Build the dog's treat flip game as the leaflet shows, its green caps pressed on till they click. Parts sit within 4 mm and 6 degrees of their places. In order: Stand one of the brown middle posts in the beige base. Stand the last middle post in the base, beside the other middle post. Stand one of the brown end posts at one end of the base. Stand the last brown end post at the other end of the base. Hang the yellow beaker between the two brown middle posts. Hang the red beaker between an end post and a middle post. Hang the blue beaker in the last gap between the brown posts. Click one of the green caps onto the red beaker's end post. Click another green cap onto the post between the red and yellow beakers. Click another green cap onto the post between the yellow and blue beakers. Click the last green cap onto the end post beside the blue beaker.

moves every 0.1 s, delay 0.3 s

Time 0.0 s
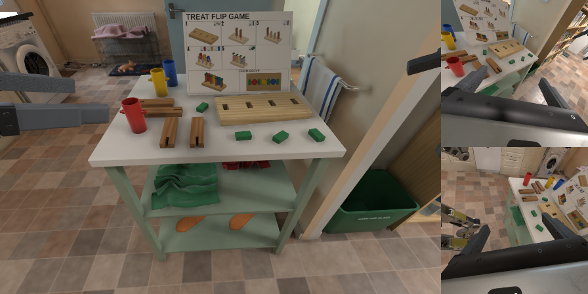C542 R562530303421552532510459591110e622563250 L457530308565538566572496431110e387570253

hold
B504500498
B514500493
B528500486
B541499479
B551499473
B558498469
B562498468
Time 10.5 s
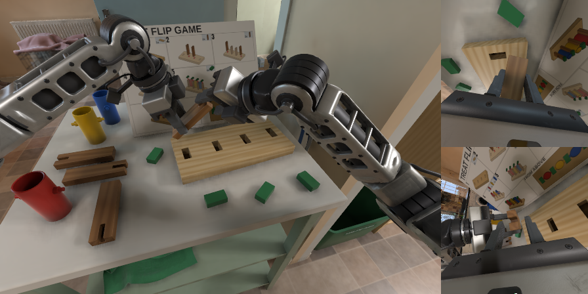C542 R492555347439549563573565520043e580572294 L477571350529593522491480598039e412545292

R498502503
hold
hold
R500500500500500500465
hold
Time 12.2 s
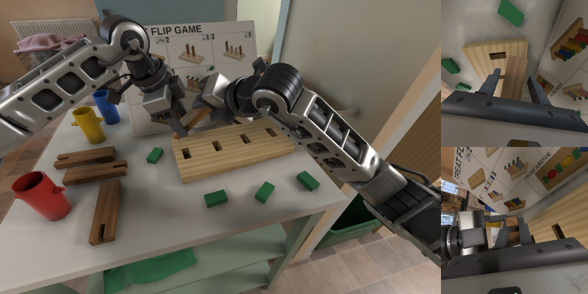C542 R487559352439549563573565520018e576573295 L477571350529593522491480598058e412545292

R515496505500497487500 L493478495
R526493508499496480500 L492477494500501501500
R536492511499494474500 L491480494502505503500
R543493511499493470500 L489485494506511505500
R543497510499493470500 L485490492509518507500
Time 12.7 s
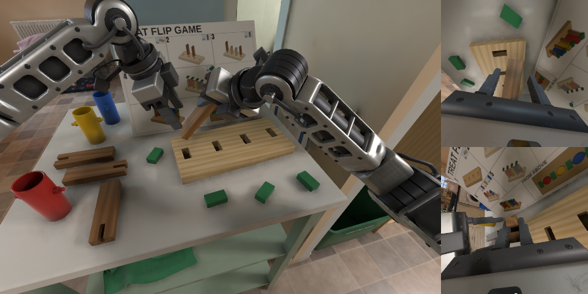C542 R492558353445557561581554523018e577569297 L475563348529593522491480598058e410542292

R538502508499494473500 L482494491511524510500
R528509505499495479500 L480496491513527512500
R517514503499497487500 L479496491513529513500
R508514501500499493500 L479496490512528513500
R502510500 L479495490512527513500
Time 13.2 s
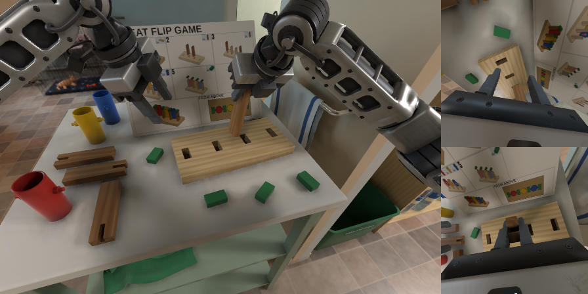C542 R513557358474579555594509533018e583551302 L467557344524593528524467591058e405538289

R500506500 L479494491511526512500
L480494491510525512500
L481494491510524512500
L481493491510524512500
L481493492510525513500
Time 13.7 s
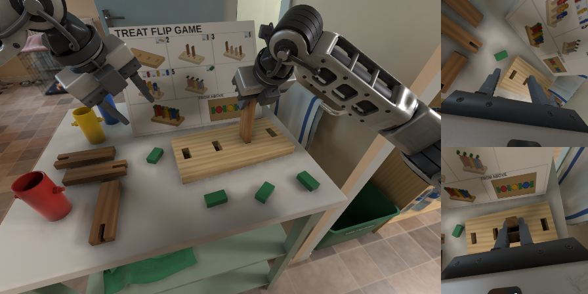C542 R516562359480582554594500535018e585551302 L456554339519591537572461557058e394537281

L482494492510525513500
L483494492510525513500
L483494492510525513500
L484495492510524513500
L486496493510523513500
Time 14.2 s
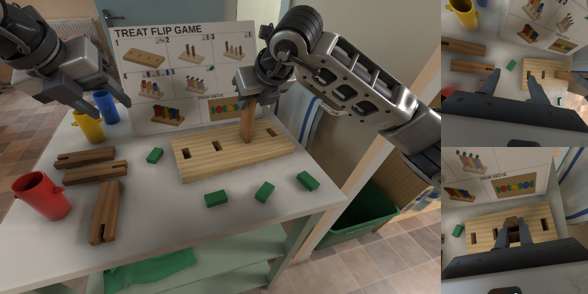C542 R516562359480582554594500535018e585551302 L446551334518587546596474511058e385536271

L490496495508519511500
L493497497505512507500
L496499499503507504500
hold
hold
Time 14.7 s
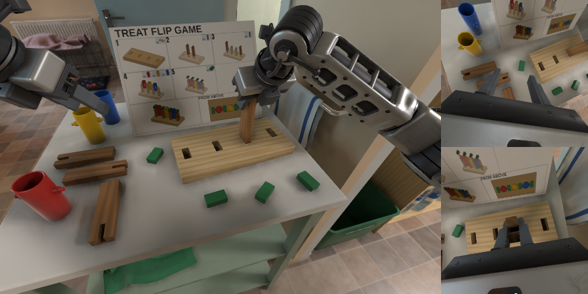C542 R516562359480582554594500535018e585551302 L439548330519582553595497470058e379535261

hold
R500500500499499500500
R501499501
R501500502499499499500
R500502502
R500504501
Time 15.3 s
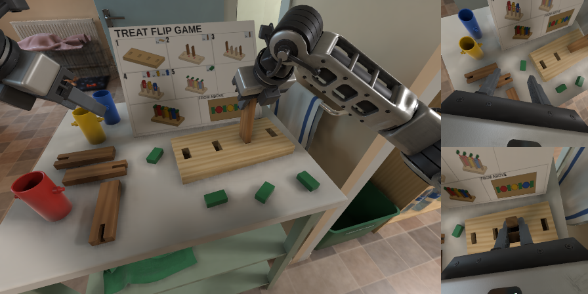C542 R516562359480582553594500535018e585551302 L438548330519582554594500466058e378535259

R500506500
R500508501
R501509501
R501505501500500500500
R500505500
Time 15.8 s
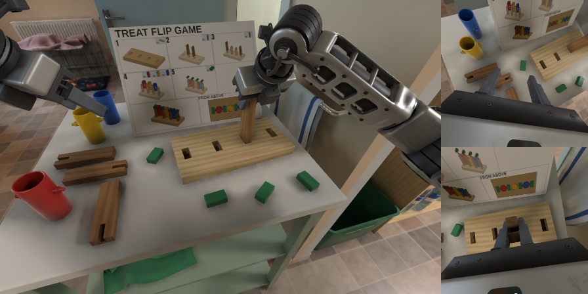C542 R516563359480583553593500536018e584551302 L438548330519582554594500466058e378535259

R500505501
R500505500
R500505500
R500505500
R500503500500500500516
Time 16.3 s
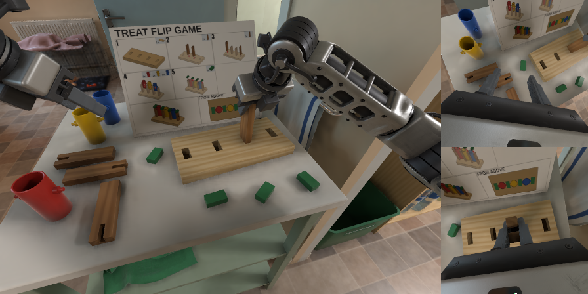C542 R516567360480583552593500536018e585552301 L438548330519582554594500466058e378535259

hold
R500502501
hold
R500500500
hold
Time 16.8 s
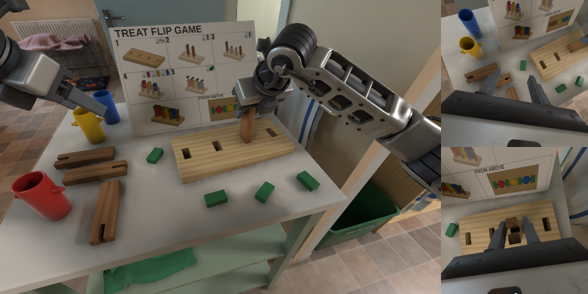C542 R516569359480583552593500536034e585553301 L438548330519582554594500466058e378535259

hold
hold
hold
R501497499 L501500493500503500500
R501493497 L502500485500507500500
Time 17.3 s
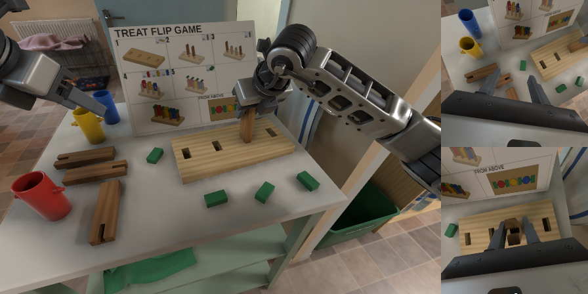C542 R516569360480583552593500536034e585553301 L438548330519582554594500466058e378535259

R501486495 L504499474500513500500
R502482493 L505500466500516500500e489495472
R503478492 L504500470500514500500
R502475492501499501503 L503499480500509500500
R496474495503496502500 L502500491500505500500
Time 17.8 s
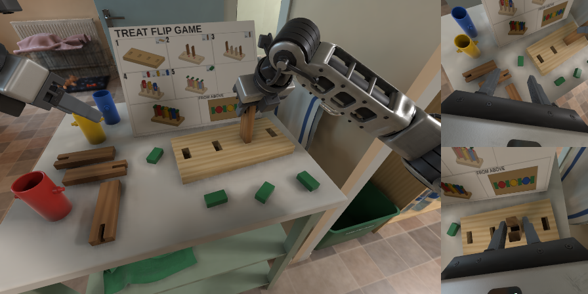C542 R516566358480583552593500536034e585552301 L439548324525582552590500456058e376535254

R490472497506493504500
R479474498510488506500
R469478497512483507505
R460488495512480506500
R455498492512479505503
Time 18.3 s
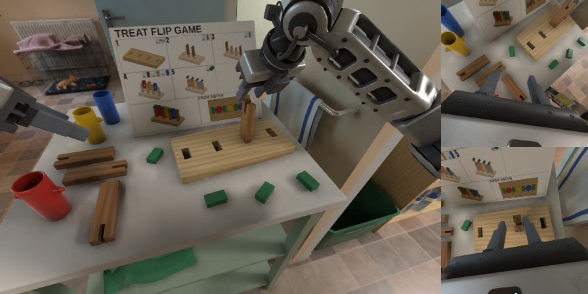C542 R515552355474580555591501541037e586547302 L440548315532582548582501443058e373534246

R452508489511479503500
R452515487509479501503
R453520485506479499500
R455523485505479498503
R457526485504479498500
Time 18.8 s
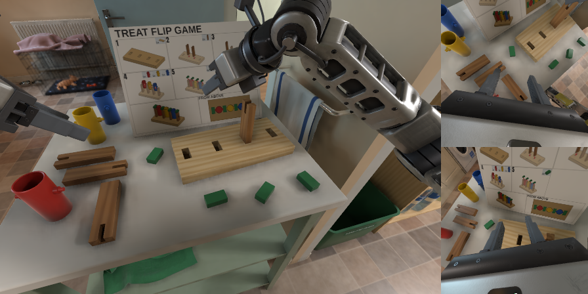C542 R494548352447564556571497570045e581551303 L440548315532582548582500443058e373534246

R458528485502479498500
R459529485501479498500
R459530484499478497500
R459531485498476497500
R459530486496475498500
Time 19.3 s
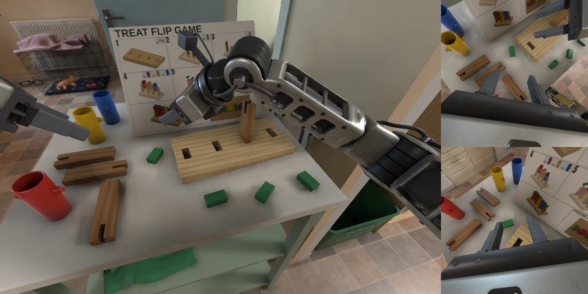C542 R470560344430562537538488592051e570558304 L440548315532582548582501443058e373534246

R463528487494475499500
R468523489493476500500
R477515492494481501500
R486509495496488501500
hold
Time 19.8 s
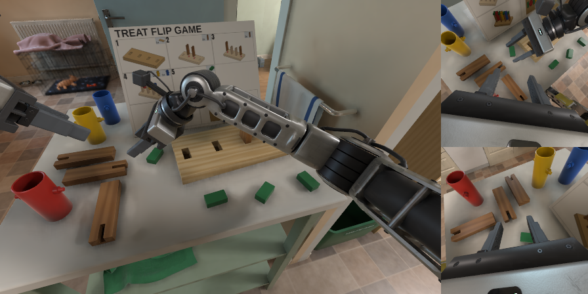C542 R448577336425566500494494600051e552560305 L440548315532582548582501443058e373534246

R499501500500499500500
R500500501
hold
hold
hold
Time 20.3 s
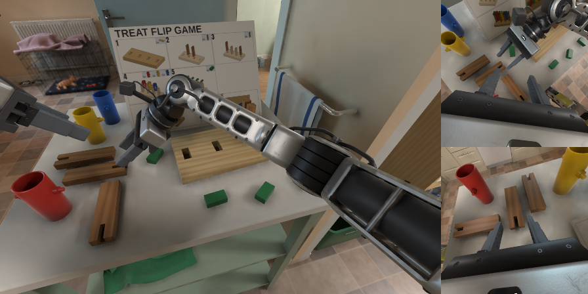C542 R441581333426564480474500597051e540559304 L440548315532582548582501443058e373534246

R497507499
R494514498
R491519497
R490520497500499500500
R492517497
R495511498
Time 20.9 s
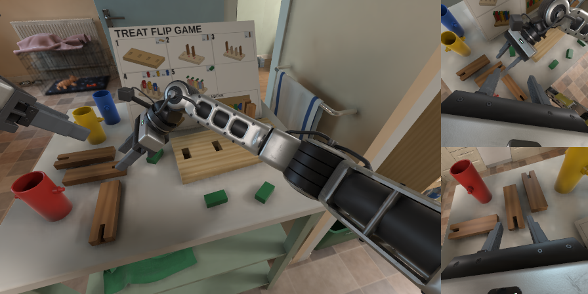C542 R439585333426564481475500597051e539560303 L440548315532582548582500443058e373534246

R498505500
R499502500
hold
R500500500500500500477
hold
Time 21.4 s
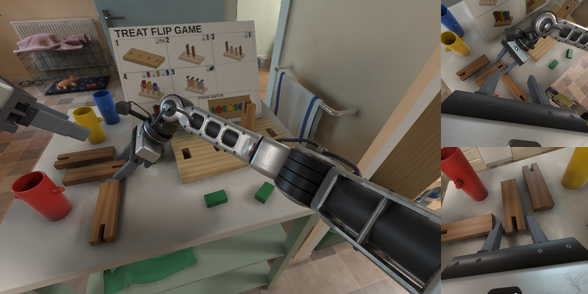C542 R436592332426564480474500596051e535562301 L440548315532582548582500443058e373534246

hold
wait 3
R500496500
R500491500500501500500
R503484501498503499500
R508478501495505499500
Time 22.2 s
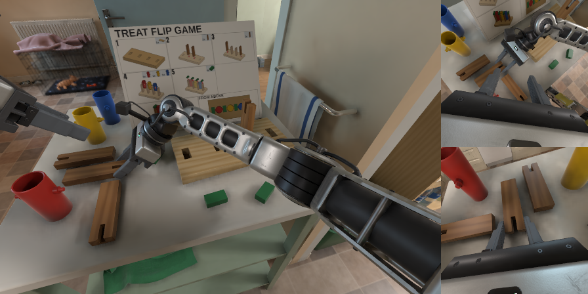C542 R436592332426564480474500596039e535562301 L440548315532582548582500443058e373534246

R516473502489510497500
R523471503484515496500e521496507
R527469504481519495500
R529470504479521494500
R529471505478521494500
